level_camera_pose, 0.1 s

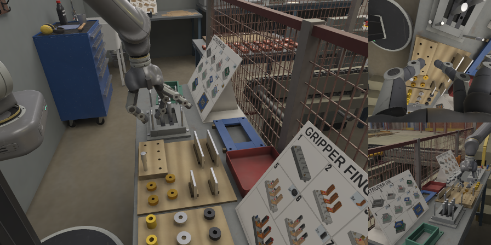R -126 410 719, 5 100 4, 91 -6 40, 21, tips 0 -23 176, 30 125 157, 0 21 178, -30 125 157. Base. Camera 1427, -2 53 85, 100 4 0
R469603430505600504591494540021t500500500i500500500m500500500r500500500 B500500500

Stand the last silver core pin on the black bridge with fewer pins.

R467604417505600502591494540022i500499500
